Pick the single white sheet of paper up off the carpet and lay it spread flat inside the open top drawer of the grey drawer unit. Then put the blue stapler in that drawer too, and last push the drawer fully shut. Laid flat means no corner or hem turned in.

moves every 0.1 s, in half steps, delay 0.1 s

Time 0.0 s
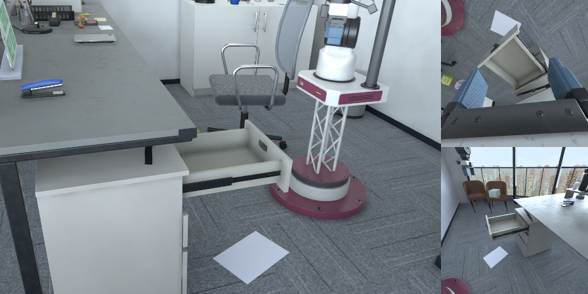C526 R595561572500600500484500401094e638430700

hold
R500508502500502500500
R501518506498506500500
R501538512496512502500
R500560518492520501500
R502584524490528501500
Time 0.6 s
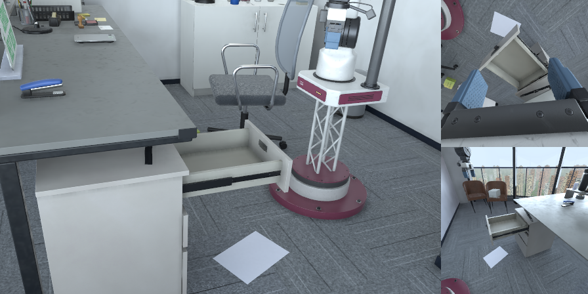C526 R595569575499600497475496403094e638431699

R503600530488532503500
R502606534488534503500
R502608534486536501500
R503608532486536501500
R503608532486534499500
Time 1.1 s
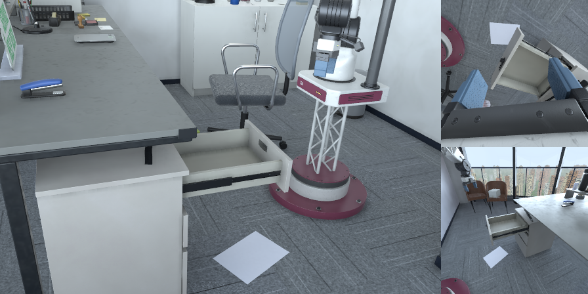C526 R596594582495599487449486415094e636435695

R501606532486534499500
R500608534486534499500
R500608534484532498500
R502608534484532496500
R502608534484534496500
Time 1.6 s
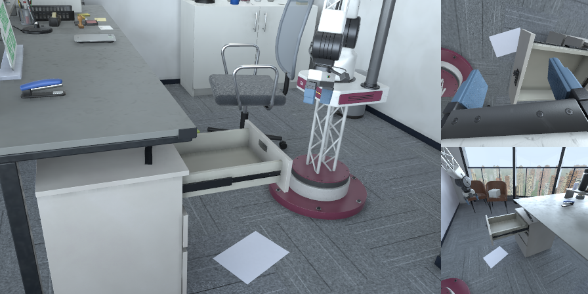C526 R596623591491597476426478437094e631443686

R503608532486532495500
R501604532486530495500e472552439
R499602532486530495500e469554434
R497600532488530495460e468560436
R497604530489530493460e466568438
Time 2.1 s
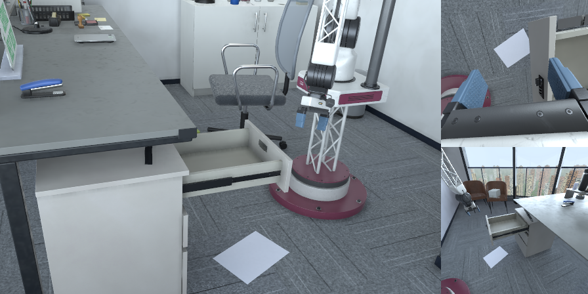C526 R597651599487594467410475464094e624457671

R497608532489530493460e464578436
R495608532489530493500
R493608531489530491460
R495608534491528491467
R493608531491528491500
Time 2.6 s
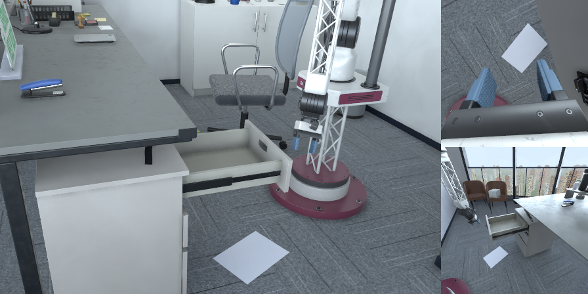C526 R595682609484591462402481496050e613482651

R491608531491528491500
R491610531493528491500
R491610533493528491500
R489608531493528491500
R489608531495528491500
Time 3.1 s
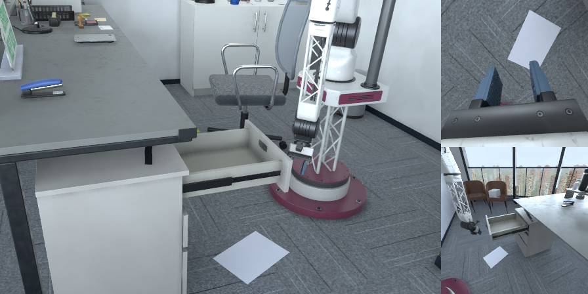C526 R592712617481590460403490522044e602510639

R491608531495528491500
R491608531495526493500
R491610533496524496500
R489608533496524496500
R489608533496524498500
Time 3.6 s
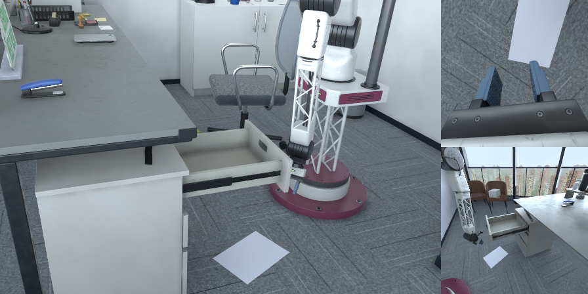C526 R590738624478589461410496543044e596534632

R489608531498522498500e476616477
R489608531500522498500
R489608533500522498500
R489610531498522500500
R489610529498520500500
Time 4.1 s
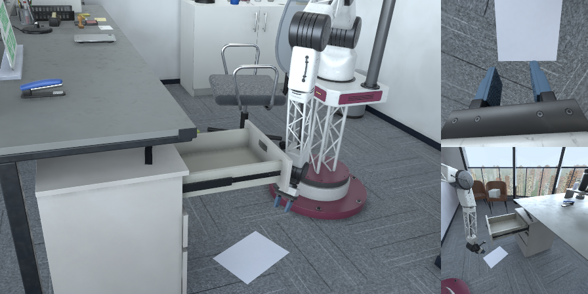C526 R586770633471589465422499563044e589571628

R486608523498518500500
R479608508500514500500
R475606491500510500500
R470598479
R471582473
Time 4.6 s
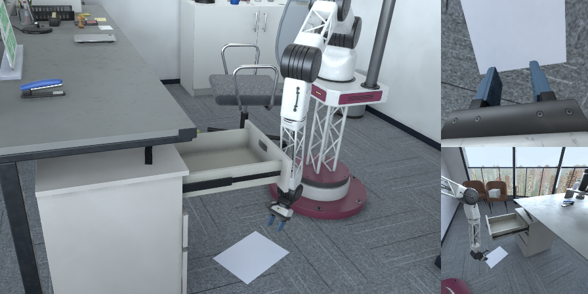C526 R582796635468589468429500571044e586595629

R476564475
R484546484
R489532489
R493518491
R498508498
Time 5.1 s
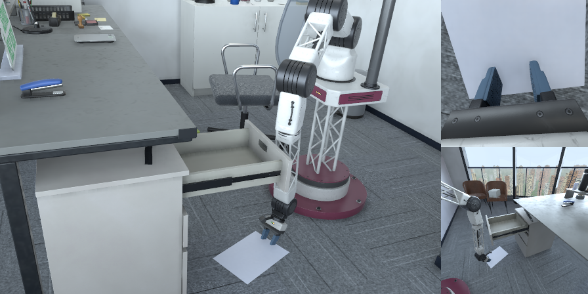C526 R576810630468589468429500571044e583610630

R498502500
hold
R500500500
R500502502
R499508508
R501512512
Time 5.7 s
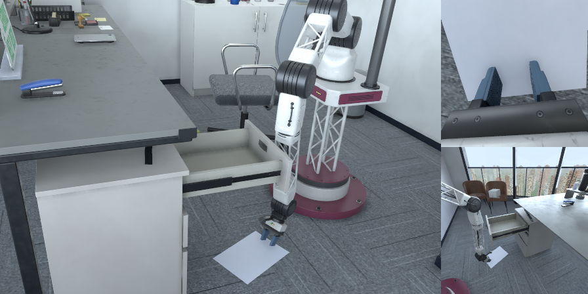C526 R576811630468589468429500571044e583611630

R501512508
R502508504
R504506504
R506504505
R504504504
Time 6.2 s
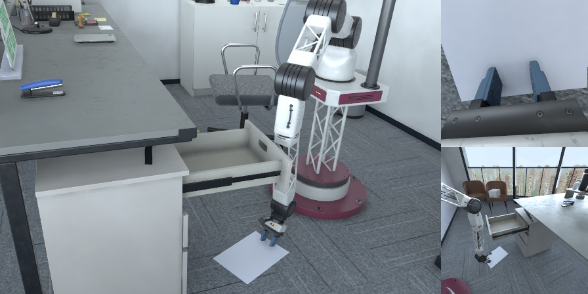C526 R577813632468589468429500571044e583614631

R504504504
R504504504
R505504507
R505504507
R505504507500500498496
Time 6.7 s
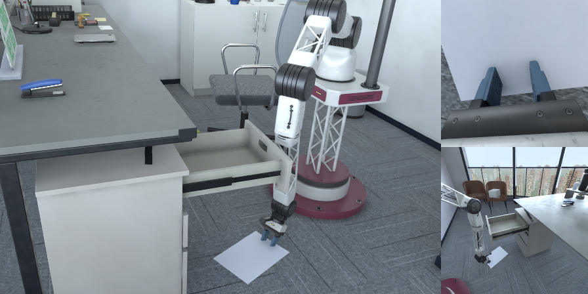C526 R577814632467589468429500571044e583614631

R505504507
R505504507500500500490
R507504507500500500490
R506504505500500500493
R506504505
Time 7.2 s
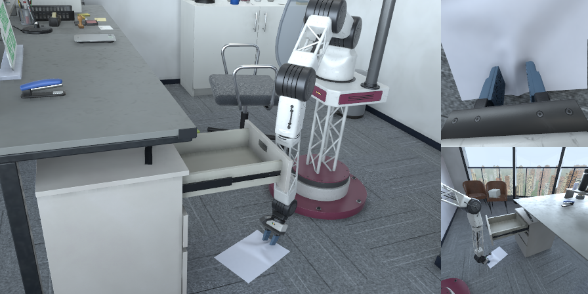C526 R578814633468589468429500571030e584614631

R504502504500500498490
R505504507
R504504504500500500493
R506504505
R506504503500500500493
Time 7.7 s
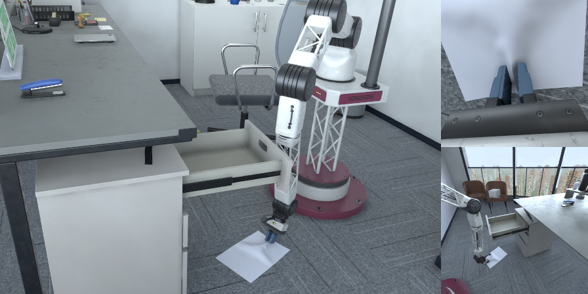C526 R579814634468589468429500571013e584614631

R506502505500500500493
R504504504
R503504506
hold
R504504504
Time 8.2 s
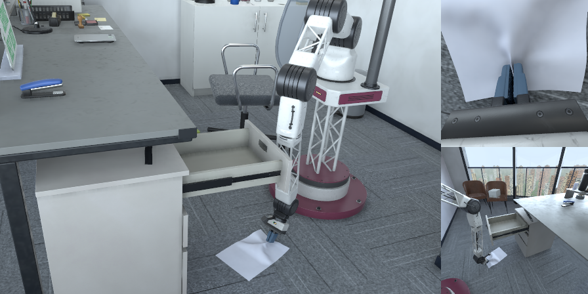C526 R580813635467589467429500571004e584614631

hold
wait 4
R504502504
R505494507
R507480509
R513458511500500498500
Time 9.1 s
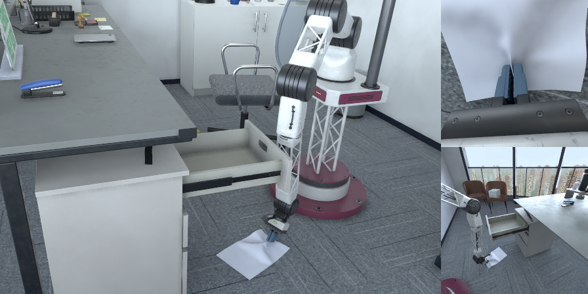C526 R581813636467589467429500571004e585614631

R518438516
R524424517500500498495
R529414515500500496500
R535406516499498494500
R539402514499498494500
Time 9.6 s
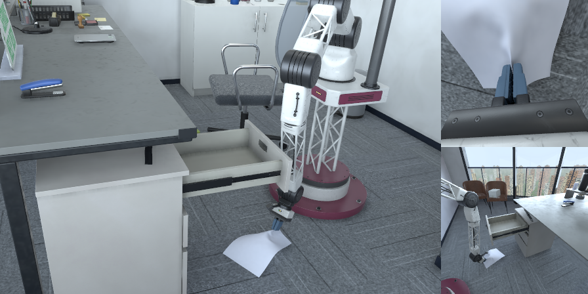C526 R587794640470590467429502571003e587593629

R541400514499500494500
R541398514499500492500
R541396512499498492500
R541396512499498492500
R541398514501498492500
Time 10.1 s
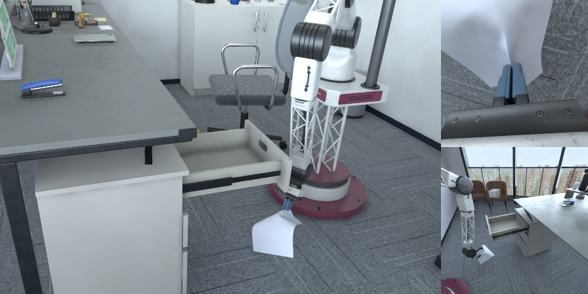C526 R598766644476591466429507570002e595566629

R539398514501498494500
R537396510501500494500
R535396510501500494500e529392509
R531394507501498494500
R527392507501498494500
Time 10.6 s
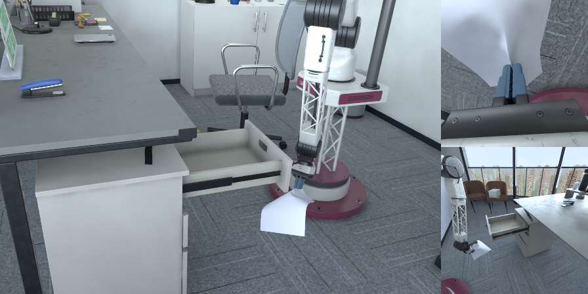C526 R608739647482592466429511569002e603537632

R522392502501500494500
R520392502501500494500
R516390500
R512388497502500496500
R509388495502502496500
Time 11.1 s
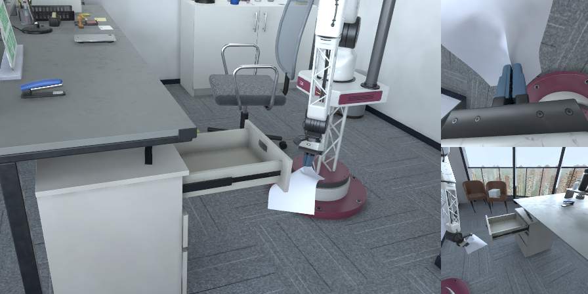C526 R613710648486593466429514569002e612505643

R507390495502502496500
R505390492
R505390492502502498500
R503390494502502498500e534384576
R501388492502502496500e534386582
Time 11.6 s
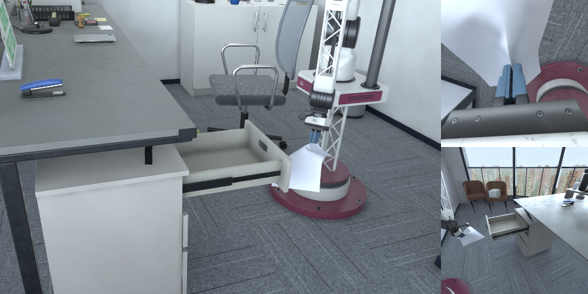C526 R615683647487594468430514570002e619480657

R501388492504502496500
R501390492504504498500
R501390494504504498500
R499390494502504496500
R499398494502504496500
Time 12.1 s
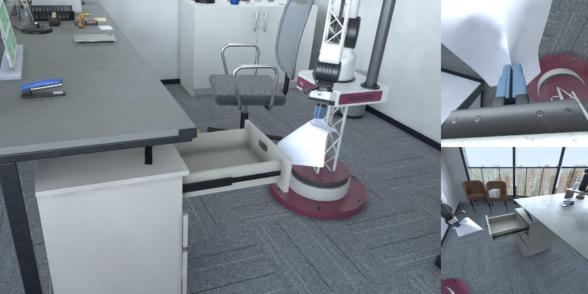C526 R615653646488595471432514572002e629451682

R499408492
R499420494502502498500e535450592
R495432493502502498500e533468592
R492440495502504498500e530478583
R493444493502504498500
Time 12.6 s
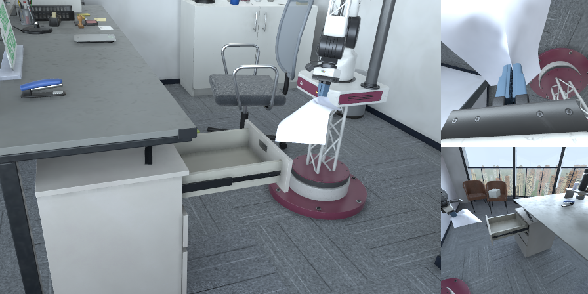C526 R615630644490596473434514574002e639435709

R475442487502506500500
R448440475502512502500
R421460464502518504500
R406490458500518504500
R398516457497518506500
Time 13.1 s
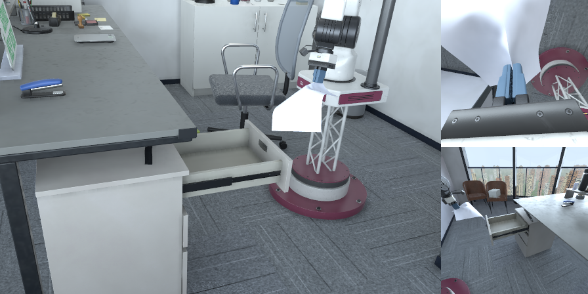C526 R602616638486596476443512581002e640432719

R398526457497518508500
R398530457497516508500
R398530457497514508500
R398530457499514508500
R398530457499514508500
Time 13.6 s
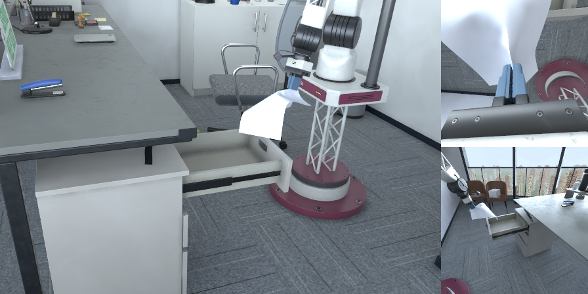C526 R575622627478595477454511588002e628444708

R400530458497512508500
R400530458497512508500
R400530458497512508500
R398530457499512508500
R406528460499510506500
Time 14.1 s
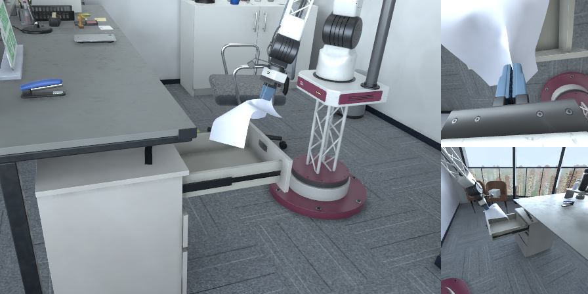C526 R548630616469593479464509593002e616458699

R419524466497508506500
R440520474497506506500e468534477
R460514482e478522482
R479508490
hold
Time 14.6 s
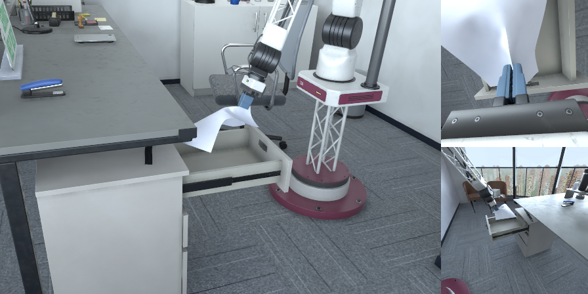C526 R531635609464591480469509595002e608465693

R500502500
hold
hold
hold
hold
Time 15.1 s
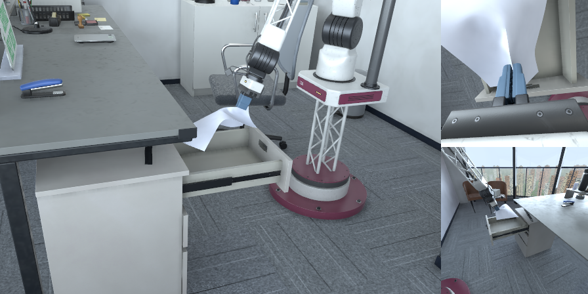C526 R531635609464591480469509595002e608465693

hold
hold
hold
hold
hold
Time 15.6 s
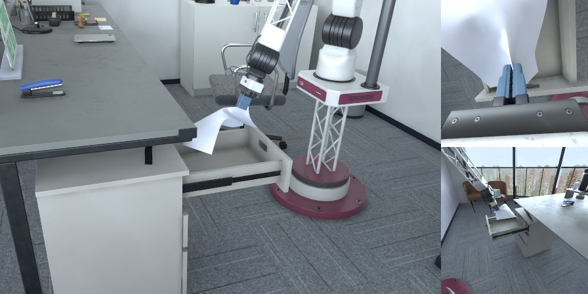C526 R531635609464591480469509595002e608465693

hold
hold
hold
hold
R498508502500504500500
R498520504500508500500
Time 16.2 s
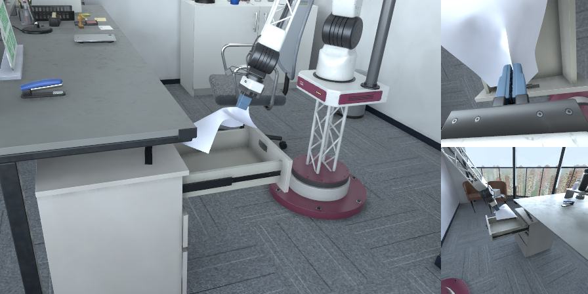C526 R531635609464591480469509595002e608466693

R495536508500514502500
R493550509500518502500
R495562510500516500500
R497566508502512500500
R502570504502506498500
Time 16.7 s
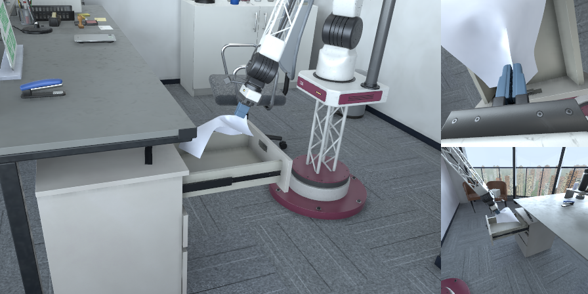C526 R530646611462591485480508598002e607475692

R506570503502500496500
R510570501505496492500
R514570497507494489500
R515570495509490487500e457526445
R515568495510488485500e461530450
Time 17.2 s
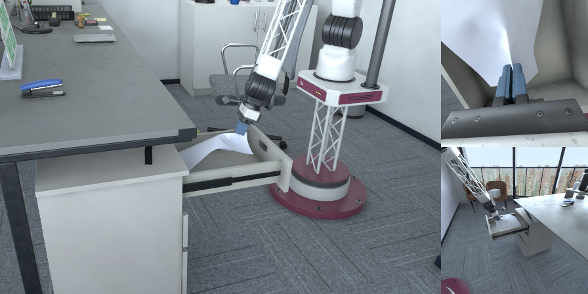C526 R532664611467594488481505598002e601486684

R513560495508490485500
R511550495505492486500
R511546495505492486500
R509544495506492484500
R506534497505494486500
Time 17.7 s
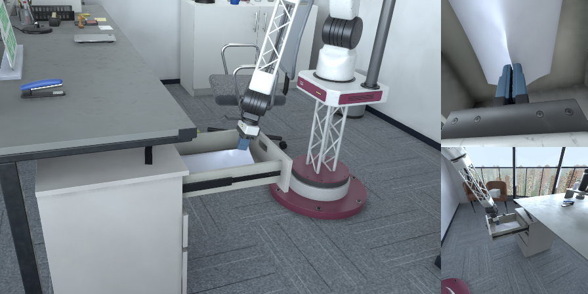C526 R535681609481598493472502596002e587493668

R504522496503496492500
R504512498502498496500
hold
hold
hold
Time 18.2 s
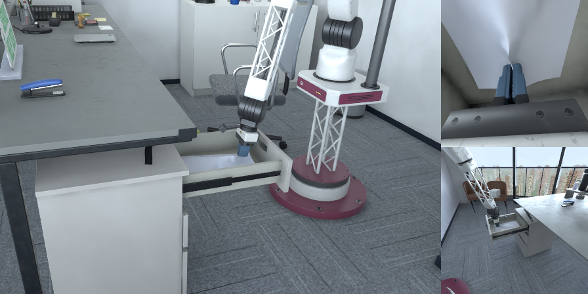C526 R536685609487599495469501595002e585494665

R500500500500500500536
hold
hold
hold
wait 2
R500498500500500500514
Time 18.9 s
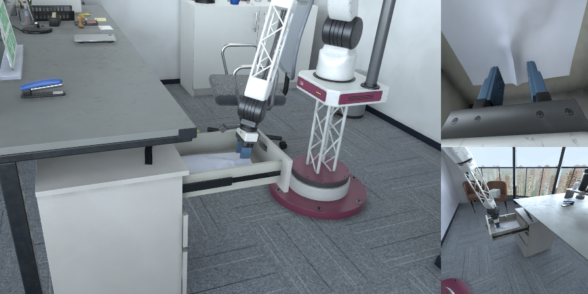C526 R536685609487599495469501595038e585494665

R500488500498500500500
R498474500496500500500
R498452500494500499500
R496430500492498499524
R486408497492498499500
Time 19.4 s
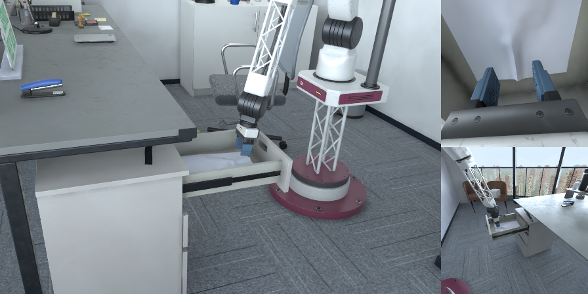C526 R536678609487599492469504595058e587486669

R476398498492498499500
R464396500492498501500
R454400501492498503500
R444400498493498505500
R440404500495498508500
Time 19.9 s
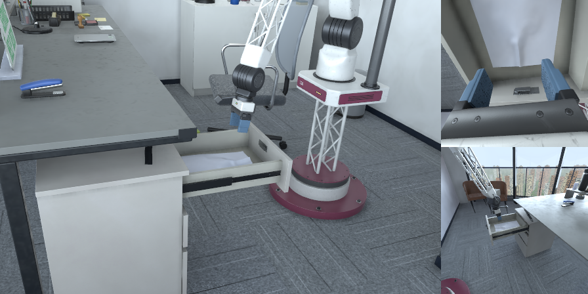C526 R528653609486598484467511594076e590472680

R438406500497498508500
R438408500497498508500
R434410501497498508500
R428414499495498508500
R420420498497498508500
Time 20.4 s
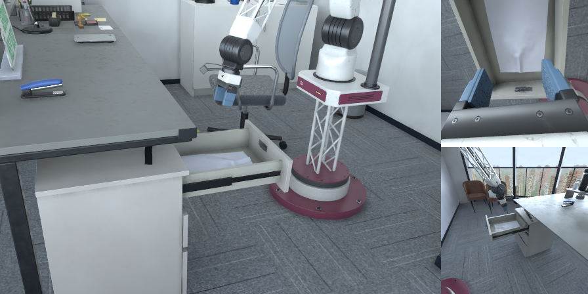C526 R510626609480596480464512593076e593460692

R414428497497500506500
R408436499497500506500
R402444498497500506500
R398454496499500506500
R394466497499502506500
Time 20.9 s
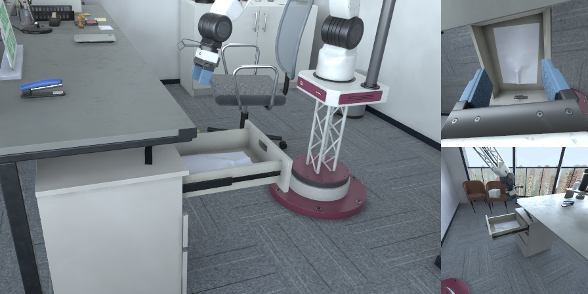C526 R486609608475594477463512592076e586459696

R390474495499502506500
R388482496
R388488494502502504500
R388490494
R390494495500502504500
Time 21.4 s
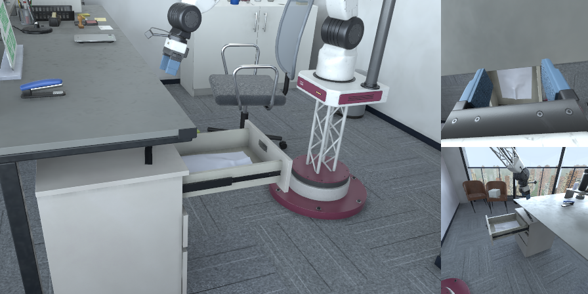C526 R456603607471593478464510593076e572467693

R388492494500502504500
R390492495502502504500
R388492494
R388492494500500504500
R388492494500500504500
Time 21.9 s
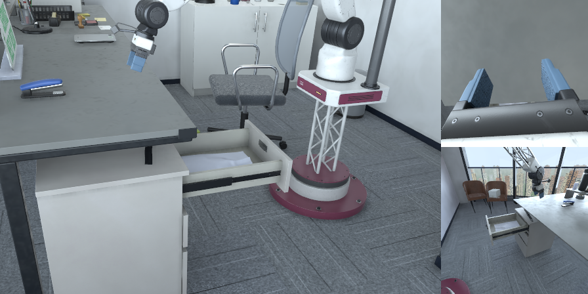C526 R426601606469593479465509593076e555479690

R388492494500500504500
R388492494502500504500
R388492494502500504500
R388492494500500504500
R390492495500500504500
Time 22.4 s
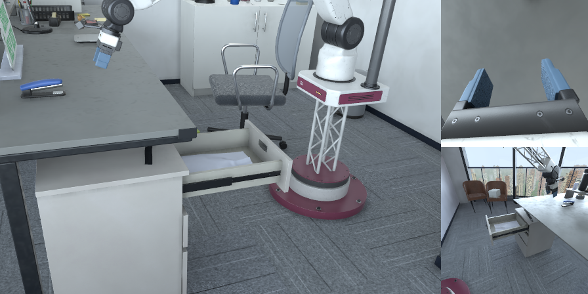C526 R399599605466592480464507593076e541492688

R394492493502500504500e441590490
R394492495502500504500e443612492
R394494495500498504500e443636492
R410506493500498504500e447628490
R429522489e453614487
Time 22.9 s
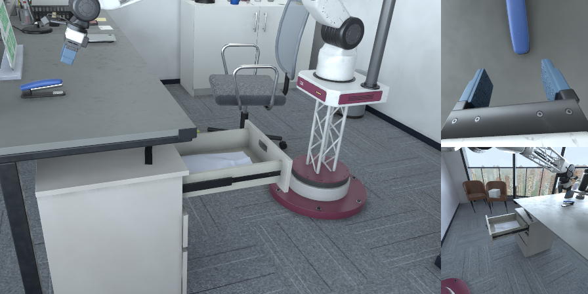C526 R371596604464591481464506593076e524520685

R451528489e465590488
R471530493500500502500e479554492
R486518495e490518495
hold
hold
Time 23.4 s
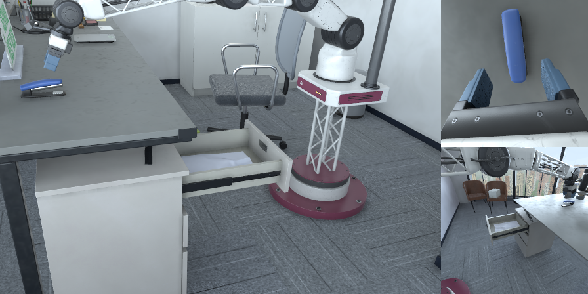C526 R359603602463591481463505593076e516539683

R500502500
hold
R498504500500500500492
R496512498
R490526497500502500500
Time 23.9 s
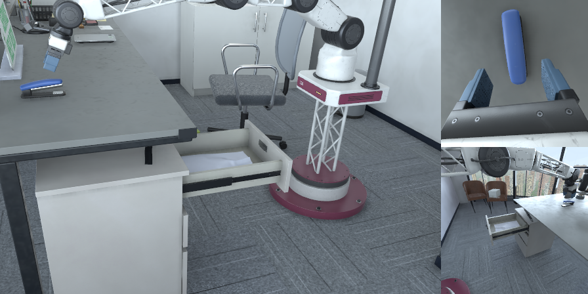C526 R359603602463591480463505593076e516540683

R484540494
R479548492
R479550490
R479550490
R479546488
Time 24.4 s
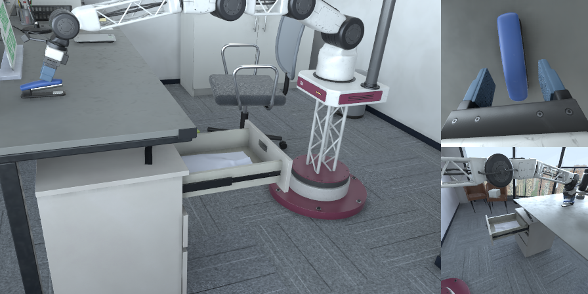C526 R355613600463591481464505593068e512552681

R483542490e485552490
R489530493e488528495
R492514497e494512497
hold
hold
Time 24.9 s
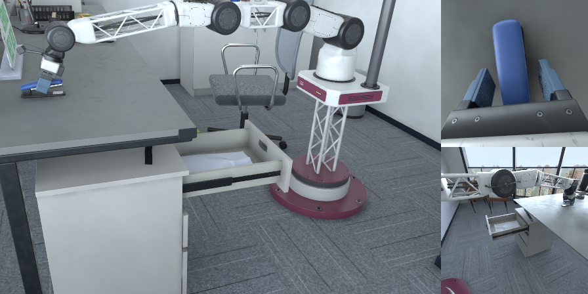C526 R351623598462591481464505593068e508564679

hold
R500500500500500500460
R500500500500500500460
R500500500500500500460
R500500500500500500461
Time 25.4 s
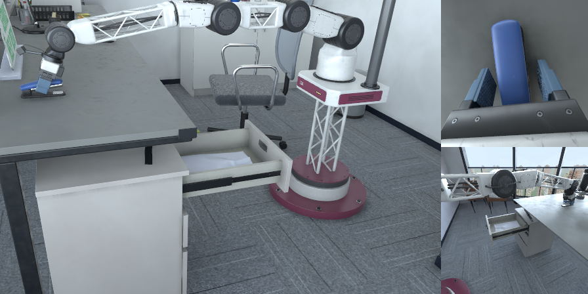C526 R351622598462591481464505593049e508564679

hold
hold
hold
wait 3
R504490498
R508476499
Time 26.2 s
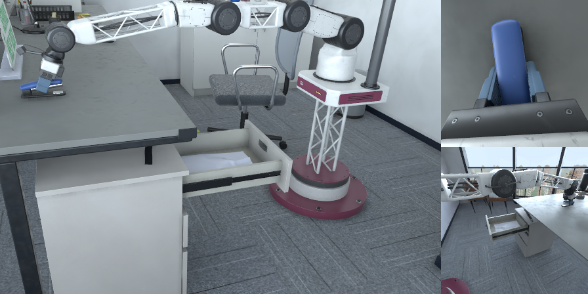C526 R351622598462591481464505593036e508564679

R518454500e514418501
R532444499e522380502
R553446497500498500500e534354503
R568466499e542350504
R580480500500496500500e548364505
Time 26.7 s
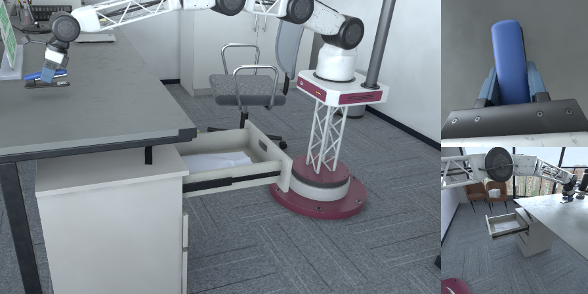C526 R359612598462591480463505593036e515533680

R584488501500496500500e550386505
R588496501500496500500
R595498500500496498500
R601496498500496498500
R607496499500494500500
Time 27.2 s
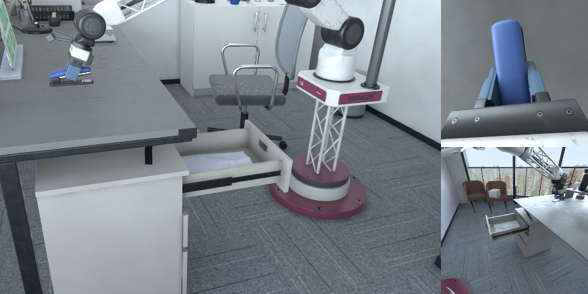C526 R380610598463590479460505592036e526510681

R611498499500494500500
R611498499500494500500
R611498499500494498500
R611498497500494498500
R611496499500494500500
